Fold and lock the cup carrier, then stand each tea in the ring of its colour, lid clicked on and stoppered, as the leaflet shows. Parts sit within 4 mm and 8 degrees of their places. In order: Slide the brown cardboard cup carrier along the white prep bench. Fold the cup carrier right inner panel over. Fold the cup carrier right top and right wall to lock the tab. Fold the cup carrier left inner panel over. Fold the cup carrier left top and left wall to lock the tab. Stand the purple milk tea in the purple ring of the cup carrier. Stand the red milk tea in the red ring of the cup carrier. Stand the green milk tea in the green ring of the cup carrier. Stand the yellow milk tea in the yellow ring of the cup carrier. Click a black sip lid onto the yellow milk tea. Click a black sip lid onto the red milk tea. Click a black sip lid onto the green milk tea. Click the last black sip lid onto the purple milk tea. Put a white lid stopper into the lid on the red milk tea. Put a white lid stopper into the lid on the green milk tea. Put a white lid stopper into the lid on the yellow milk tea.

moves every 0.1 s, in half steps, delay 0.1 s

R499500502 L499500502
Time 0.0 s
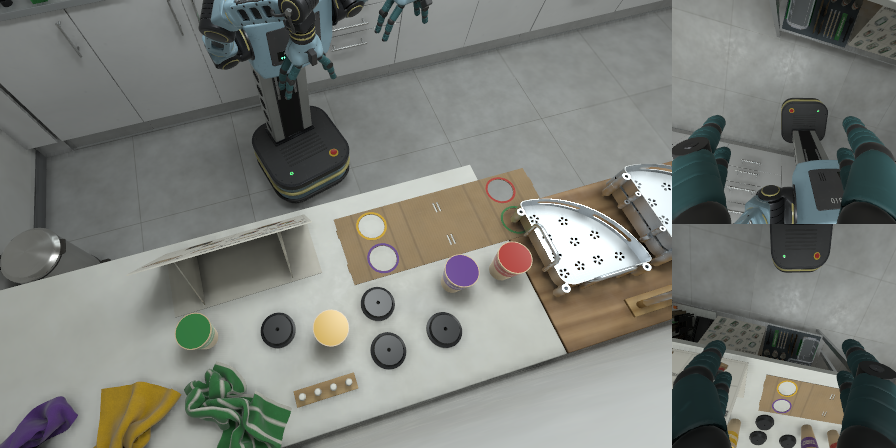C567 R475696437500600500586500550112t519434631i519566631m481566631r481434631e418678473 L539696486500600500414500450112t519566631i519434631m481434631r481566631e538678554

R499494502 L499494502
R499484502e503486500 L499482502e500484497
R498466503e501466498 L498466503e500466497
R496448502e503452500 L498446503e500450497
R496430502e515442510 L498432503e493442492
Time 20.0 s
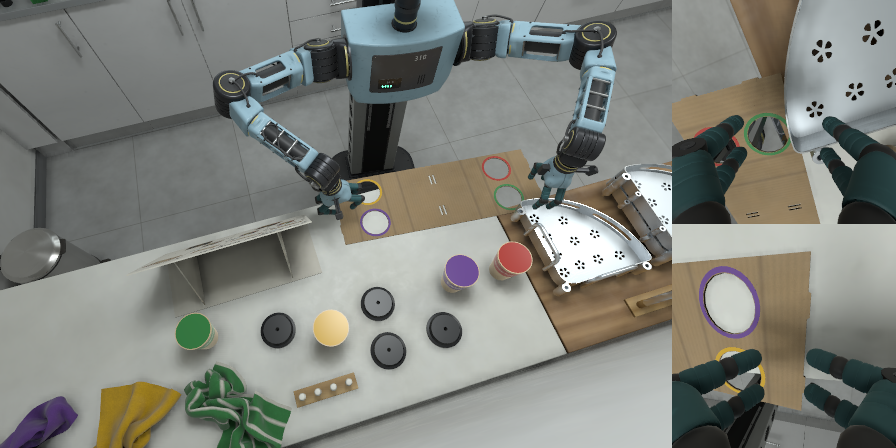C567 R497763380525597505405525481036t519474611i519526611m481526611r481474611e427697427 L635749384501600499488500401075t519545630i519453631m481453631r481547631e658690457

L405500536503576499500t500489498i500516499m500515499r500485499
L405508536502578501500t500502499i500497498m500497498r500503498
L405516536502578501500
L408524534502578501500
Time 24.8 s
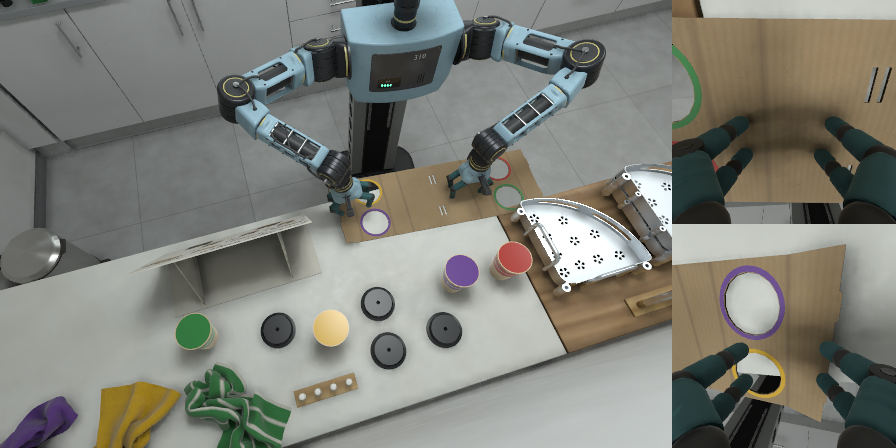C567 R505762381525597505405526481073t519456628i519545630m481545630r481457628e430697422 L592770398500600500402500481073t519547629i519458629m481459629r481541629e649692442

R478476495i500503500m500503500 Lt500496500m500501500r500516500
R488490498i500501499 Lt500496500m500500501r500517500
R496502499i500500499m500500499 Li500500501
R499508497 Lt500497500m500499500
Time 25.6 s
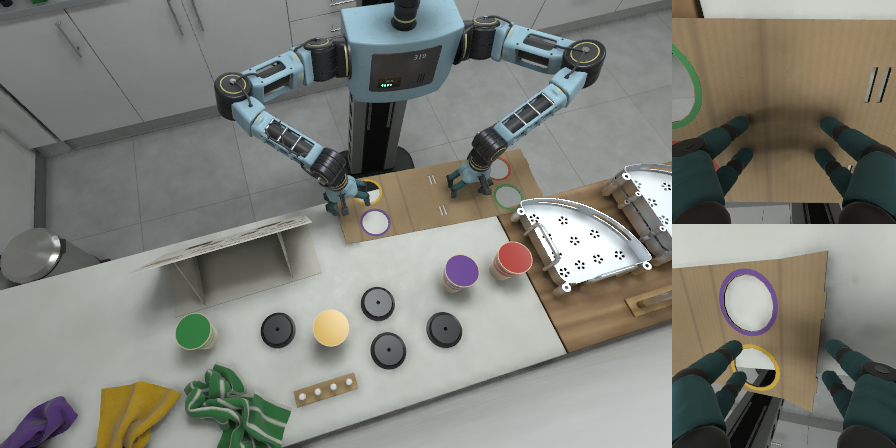C567 R502759381526597505405526482082t518451631i519549631m481549632r481451631e428697425 L591770398500600500402500481069t519543629i519458629m481459629r481541629e649692442

Lm500498500r500520499
Li500499500
Lm500497501
Lr500521499
Lt500499500i500498500m500496501
hold
R501502498 Lr500522498
R501502496 Lt500500501m500495500
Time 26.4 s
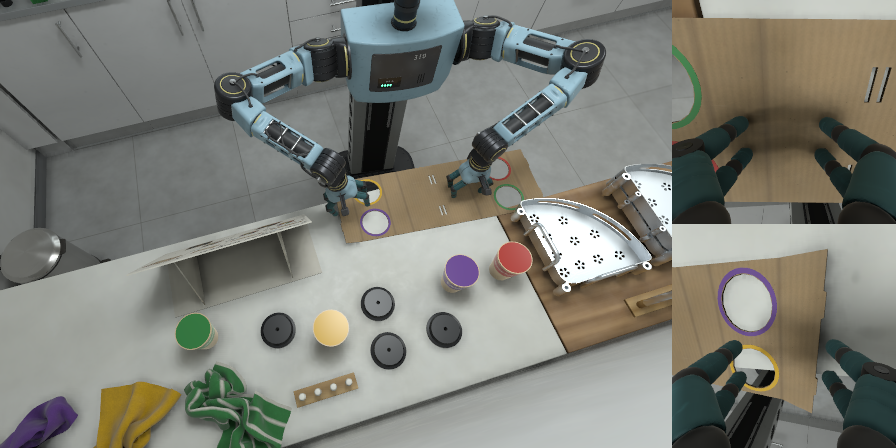C567 R502760381526597505405526482082t518451631i519549631m481549632r481451631e428698425 L591770398500600500402500481069t518542629i519457629m481459629r481541629e649692442

Li500500501r500523498
Li500501500
Lt500503501r500491501
Lt500498501i500509500m500507501r500485504
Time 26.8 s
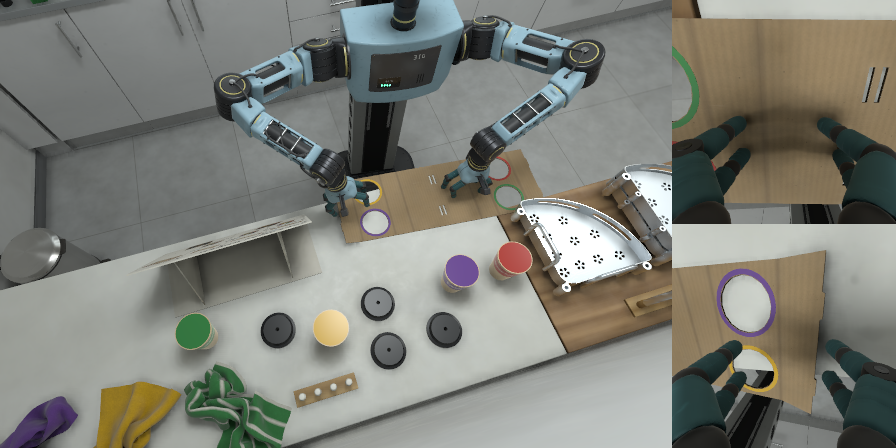C567 R501760381526596505405526482082t518451631i519549631m481549632r481451631e428698425 L591771398501600499402500481068t518540629i519455629m481456629r481562628e649692442

R503502499 Lt500492500i500518499m500517499r500474504
Lt500486498i500526496m500527496r500469501
R504506499t500488500i500512500m500512500r500488500 Lt500488499i500519497m500523497r500472501
R508514500501500498500t500483500i500517500m500517500r500483500 Lt500493499i500511498m500514498r500475501
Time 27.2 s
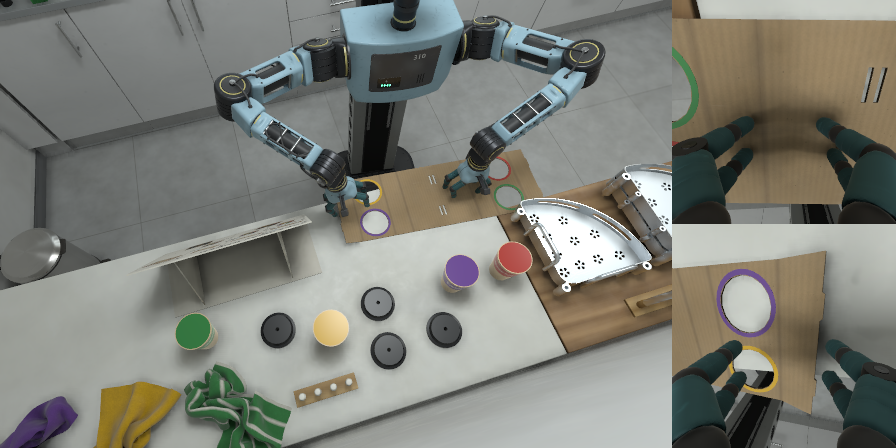C567 R501760381526596505405526482082t518451631i519549631m481549632r481451631e428698425 L590771398500600499402500481053t518536629i519467629m481464629r481554630e649692442

R514522502 Lt500502501i500498501m500500501r500479502
R518528503501500498500m500508499 Lt500506501i500491502m500492502r500485502
R520528504e512498487 Lt500508502i500488503m500489503r500488503
R524522505 Lt500509501i500486502m500487502r500490502
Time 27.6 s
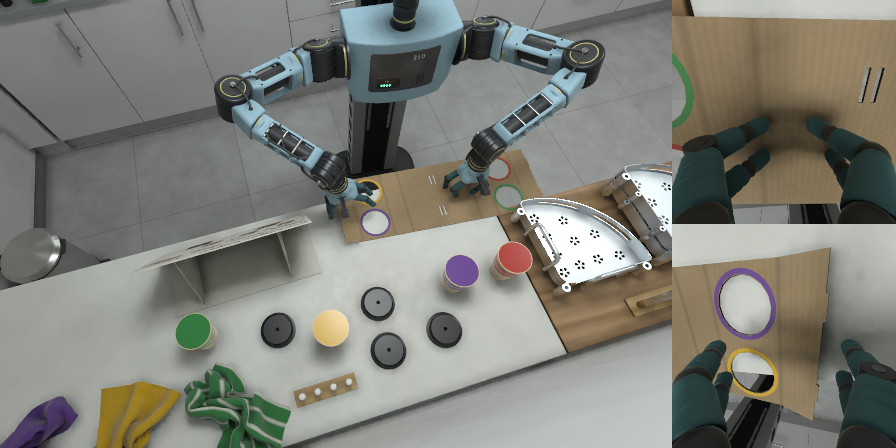C567 R502763381527596505406527482112t518434631i519565631m481565632r481435631e429698424 L590771398498600499402498481035t518529628i519478627m481478627r481552630e649693443

R528514504 Lt500509501i500487502m500487502r500491502
R530508505 Lt500507501i500488502m500488502r500490502
R530502505
R526496504 Li500493502m500493502r500489502
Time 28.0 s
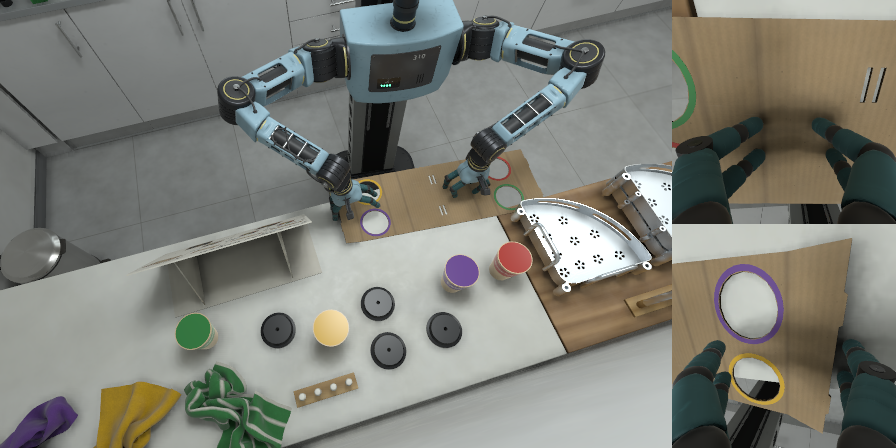C567 R506766381527596505406527482112t518434631i519566631m481566631r481434631e431697422 L590771398499600499402499480047t518535628i519471628m481472627r481554630e649693442

R522490505 Lt500502500i500495501m500495501r500487502
R520484504 Lt500502501i500496501
R520480504 Lm500496501
R520476502i500495502m500495502 Lm500496501
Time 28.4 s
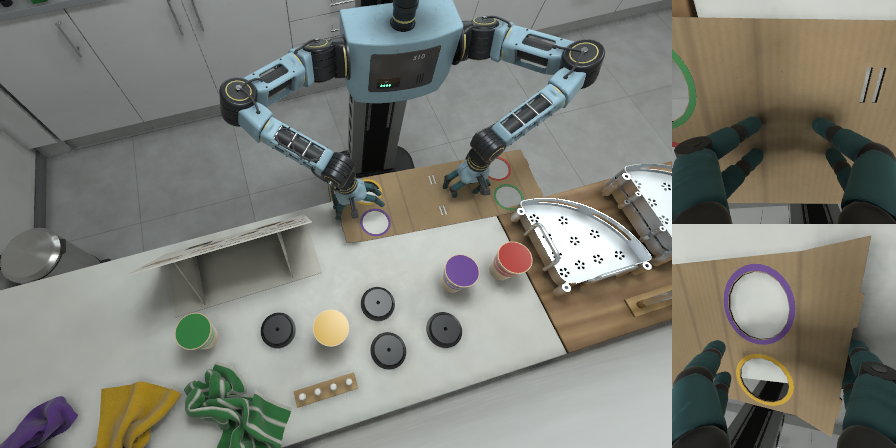C567 R509765382527596505406527482112t518434631i519570629m481570629r481434631e432697420 L590771398500600499402500481048t518535628i519470628m481470628r481553630e649692442

R522476503i500493503m500493503
R526476504i500492503m500492504
R532478506i500491504m500491504
R537480507i500490504m500489504
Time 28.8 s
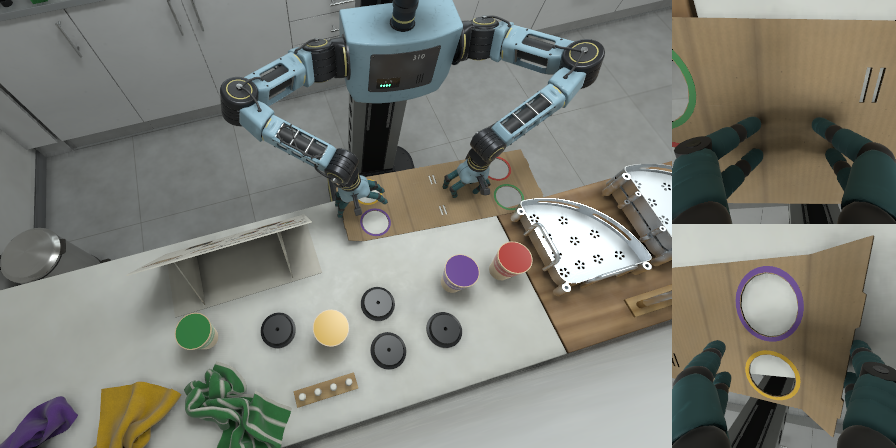C567 R511761382526596505405527482112t518434631i519571629m481571629r481434631e433695419 L590771398500600499402500481048t518534629i519470628m481470628r481553630e649693442

R544486507i500488505m500488505
R550490509502498501500i500487505m500487505
R556496509501500503500i500487505m500487505
R562500511501500504500i500489504m500489504e545480470
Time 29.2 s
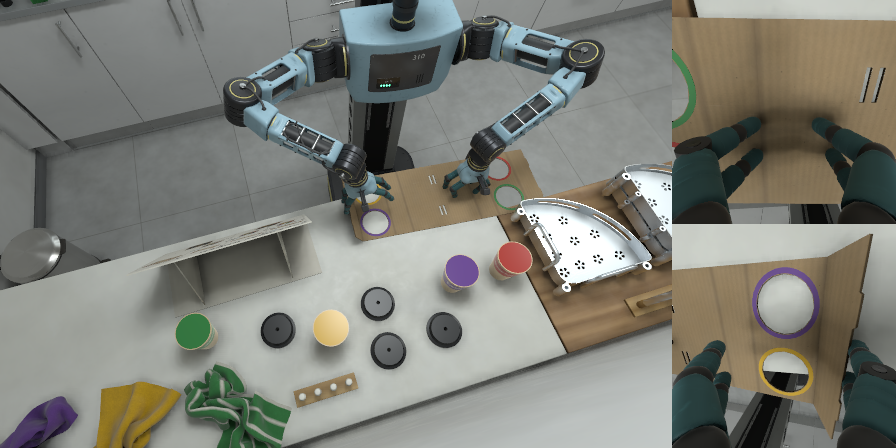C567 R516758383526596505405526482112t518434631i519568630m481568630r481434631e436693417 L590771398500600499402500481048t518535629i519470628m481470628r481553630e649693442

R564510511499500504500i500492502
R563520513499500504500i500494502
R557532511499500504500i500495501m500495501
R548542508498500506500i500497501m500496501
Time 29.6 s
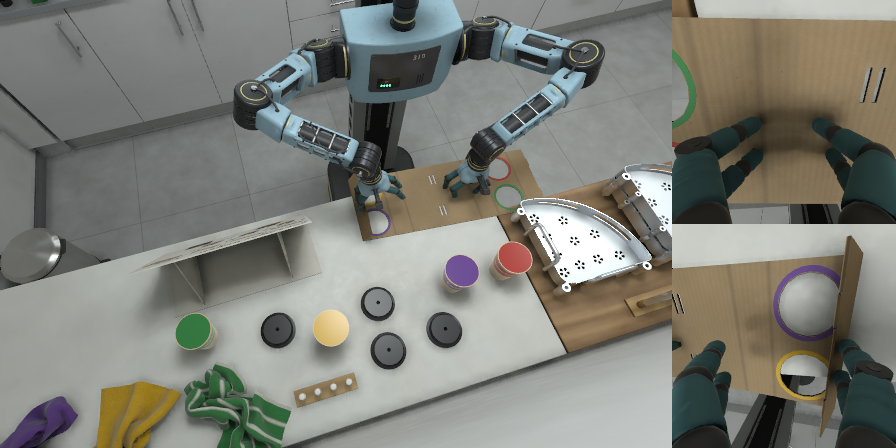C567 R524759385523597505405524481112t518434631i519562632m481562633r481434631e444691412 L590771398500600499402500481048t518535629i519470628m481470628r481553630e649693442

R538546506m500497501
R526544504i500498501m500498501
R516538503i500498500m500498500
Ri500498500m500498500
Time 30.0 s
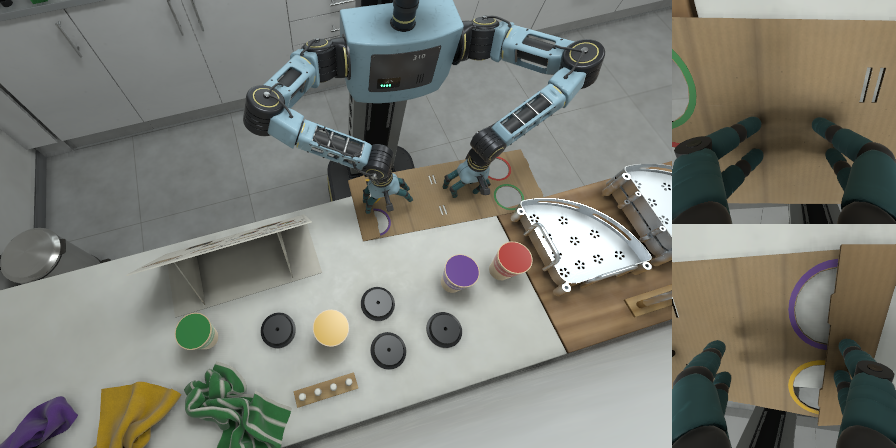C567 R530765386520598504404520481112t518434631i519563632m481563632r481434631e450692408 L590771398500600499402500481048t518535629i519470628m481471628r481553630e649692442

R502510501i500497501m500498501
R494486498i500497501
R480466496i500497502 Lt500501500i500497501m500496501r500486502
R465454491 Lm500497501
